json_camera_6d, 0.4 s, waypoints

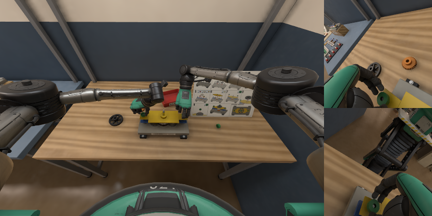R 124 29 595, 1 66 75, -15 74 -65, 24, tips 14 26 124, 24 66 125, 7 66 125, -11 43 56, -22 42 50. L -106 25 596, -1 66 75, 88 36 -32, 24, tips 14 -26 124, 24 -65 125, 6 -65 125, -10 -42 56, -22 -41 51. Base. Head 0 47. Camera 605, 0 -66 -75
{"right": {"position": [0.124, 0.029, 0.595], "rotation": [0.989, 0.105, -0.102, -0.146, 0.742, -0.654], "gripper": 0.024, "thumb": [0.014, 0.026, 0.124], "index": [0.024, 0.066, 0.125], "middle": [0.007, 0.066, 0.125], "ring": [-0.011, 0.043, 0.056], "little": [-0.022, 0.042, 0.050]}, "left": {"position": [-0.106, 0.025, 0.596], "rotation": [0.481, -0.653, 0.585, 0.876, 0.363, -0.316], "gripper": 0.024, "thumb": [0.014, -0.026, 0.124], "index": [0.024, -0.065, 0.125], "middle": [0.006, -0.065, 0.125], "ring": [-0.010, -0.042, 0.056], "little": [-0.022, -0.041, 0.051]}, "base": [0.000, 0.000, 0.000], "head": [0.001, 0.821]}

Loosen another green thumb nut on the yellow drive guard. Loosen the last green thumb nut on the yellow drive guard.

{"right": {"position": [0.125, 0.029, 0.593], "rotation": [0.609, 0.590, -0.530, -0.793, 0.461, -0.398], "gripper": 0.034, "thumb": [0.015, 0.022, 0.124], "index": [0.024, 0.071, 0.125], "middle": [0.007, 0.072, 0.125], "ring": [-0.010, 0.040, 0.062], "little": [-0.021, 0.039, 0.056]}, "left": {"position": [-0.107, 0.024, 0.595], "rotation": [0.957, -0.211, 0.201, 0.291, 0.715, -0.636], "gripper": 0.035, "thumb": [0.014, -0.022, 0.124], "index": [0.024, -0.071, 0.125], "middle": [0.006, -0.071, 0.125], "ring": [-0.010, -0.041, 0.062], "little": [-0.021, -0.040, 0.055]}, "base": [0.000, 0.000, 0.000], "head": [0.001, 0.819]}
